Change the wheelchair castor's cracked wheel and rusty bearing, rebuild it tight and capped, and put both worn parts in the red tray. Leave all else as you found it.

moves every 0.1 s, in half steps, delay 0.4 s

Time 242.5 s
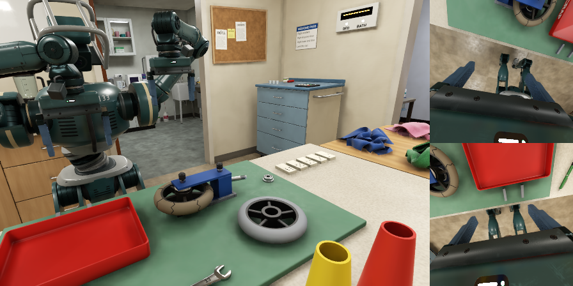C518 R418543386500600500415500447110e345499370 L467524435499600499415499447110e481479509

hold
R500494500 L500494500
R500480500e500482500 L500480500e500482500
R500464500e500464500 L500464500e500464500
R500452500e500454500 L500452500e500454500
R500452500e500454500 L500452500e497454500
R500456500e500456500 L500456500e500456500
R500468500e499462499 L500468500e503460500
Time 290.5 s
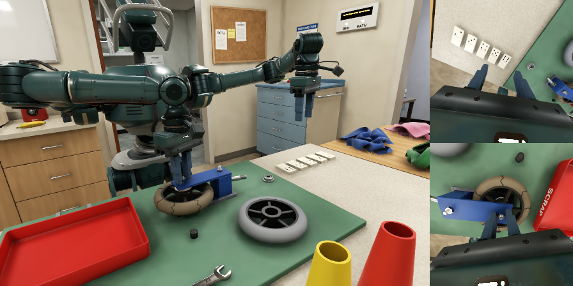C518 R476565385500600500421500439020e401504378 L567542437500600500429500429056e559508509

R500500500500618500500
R500500500500618500500
R500500500500620500500
R501500501500620500500e504478507
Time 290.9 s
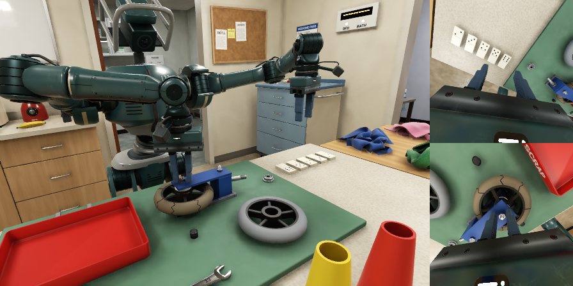C518 R476566385500600500402500522020e401501378 L567543437500600500429500429056e559509509

R500500500499620501500
R500500500499620501500
R500500500500620500500
R500500500500618500500e504478510
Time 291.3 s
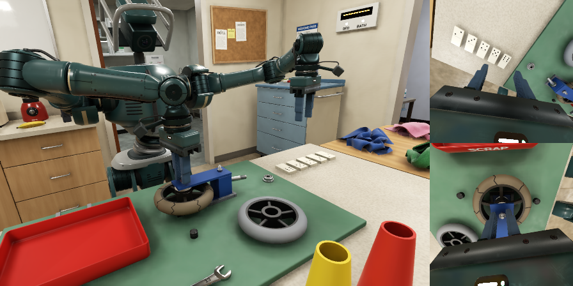C518 R476566385500600500454500589020e402498379 L567542437500600500429500429056e559509509

R500500500500620500500
R500498500500620500500
R499500501500618500500
R499500501499618501500e509472516
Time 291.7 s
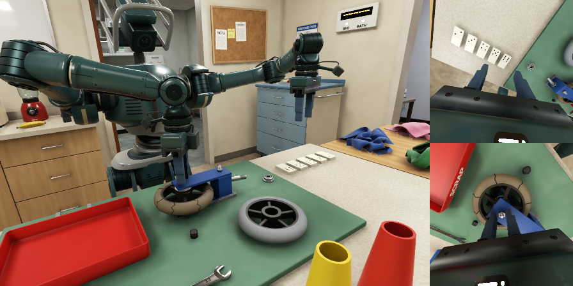C518 R476566385500600500538500592020e403494381 L567543437500600500429500429056e559509509

R501500501499618501500
R501500501500620500500
R500500500500620500500
R499500499501618501500
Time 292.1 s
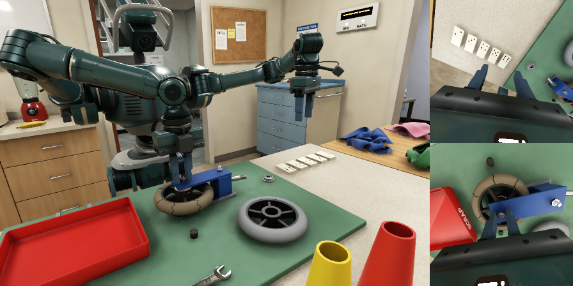C518 R476566385500600500595500530020e404489384 L567542437500600500429500429056e559509509

R500500500501610501487e515470522
R500500500499572501500
R500498500499528501500
R501500499
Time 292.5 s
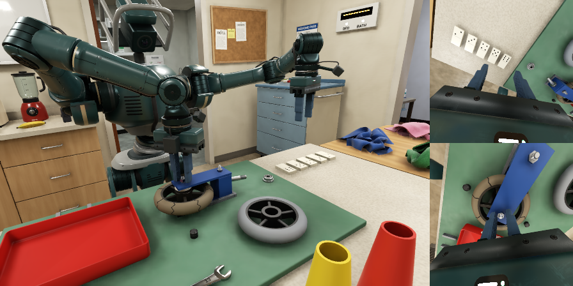C518 R476566385500600500584500447020e406483387 L567542437500600500429500429056e559509509

R501500499501492499500
R501500499500454497500
R501500499499410499500
R501498499500390500500
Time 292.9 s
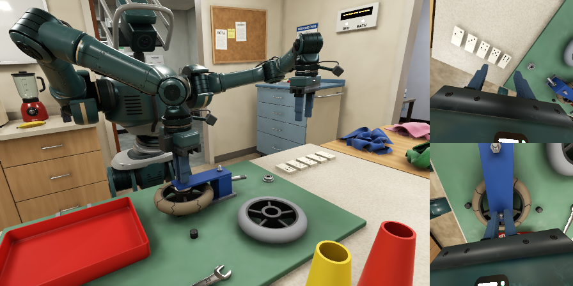C518 R476566385500600500563500422012e408480390 L567542437500600500429500429056e559509509

R501498499501384499500
R501498499501384499500
R501498499500386497500
R501498499500386497500
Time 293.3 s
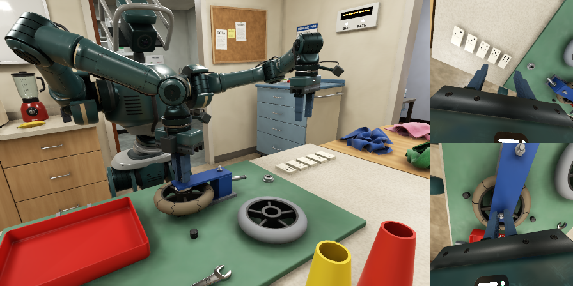C518 R476566385500600500593500464012e406484387 L567542437500600500429500429056e559509509

R503498497500388497500
R503498497500386500500
R501498499499386499500e496516493
R501498499500386497500
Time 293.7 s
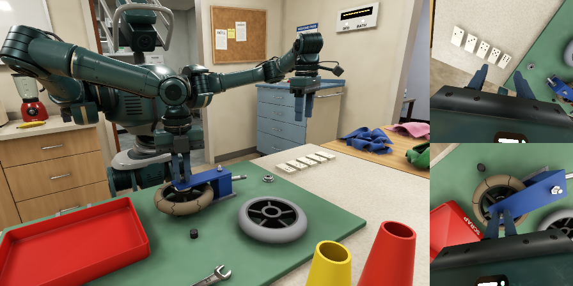C518 R476566385500600500589500546012e404490383 L567542437500600500429500429056e559509509

R501498499501386499500
R503498497501388499500
R501498499501386499500
R501498499500386497500e496510496
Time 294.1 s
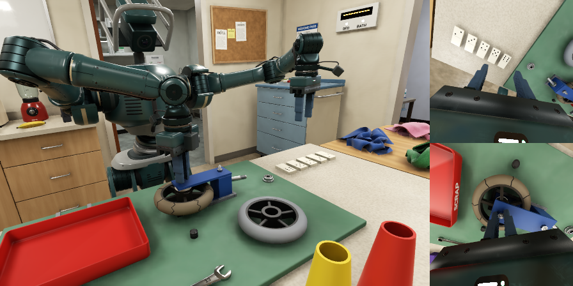C518 R476566385500600500526500597012e403494381 L567543437500600500429500429056e559509509

R501498499499386499500
R501498499500386500500
R501498499500386500500
R501498499501388499500
